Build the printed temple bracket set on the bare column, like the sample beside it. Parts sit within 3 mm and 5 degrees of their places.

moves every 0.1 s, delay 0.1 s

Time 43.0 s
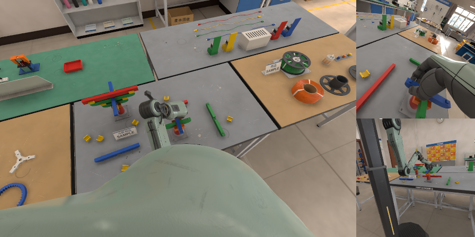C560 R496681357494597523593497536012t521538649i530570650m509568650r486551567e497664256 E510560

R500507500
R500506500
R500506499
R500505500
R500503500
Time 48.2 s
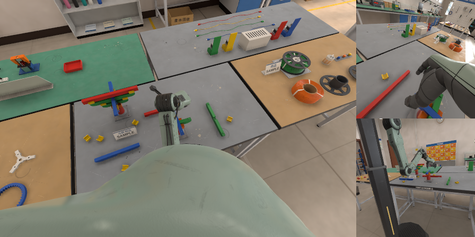C560 R495676371473593524576505565051t519510649i519607650m508553590r486548580e499664259 E510560

R500518527505484508500t500510500i500489500
R499520527506483507500t500509500i500489500
R499521527506483507500t500497500i500498500
R500521527505484508500t501504499i501493499m500500499r500500499
R500521528505484508500t500499500i500499500m499500500r501500500
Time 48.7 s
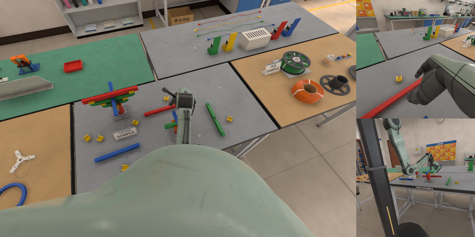C560 R493686386453586520550508586035t519519649i520594650m508553590r486548580e503663263 E510560

R500521528505484508500t500504500i500495500r500500501
R500521527505484508500t500503500i500497500r500500501
R500520525505486507500t501513498i501487498m501500497r500500497
R500518523505487506500t500501500i500499500m501500500r500500499
R500516520504488505500t500505500i500495500m500500499r500500499
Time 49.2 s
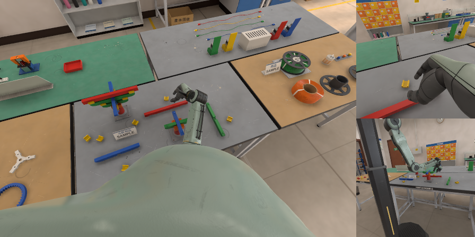C561 R492697400437577510521505598020t520528648i521583649m508553588r487549578e508658278 E510560

R500515519503490505500t499495501i499505501m500500502r500500502
R499513517503491504500
R500510513502493503500
R500507508501495502500
R500504504501497501500
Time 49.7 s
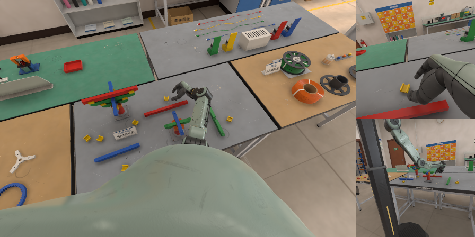C561 R492704409430571501503501600026t519525649i520587650m508553590r487548580e515649295 E510560

R500501502
hold
hold
hold
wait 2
R494505500
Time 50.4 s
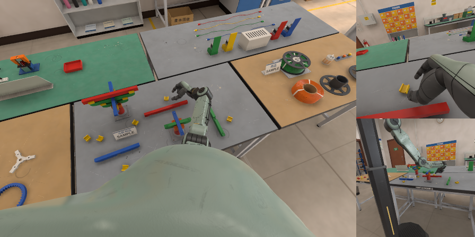C560 R492704410429571501501500600027t519525649i520588650m508553590r487548580e516647298 E510560

R488510500
R486512500
R485513500
R485513500
R486512500t500503500i500499500
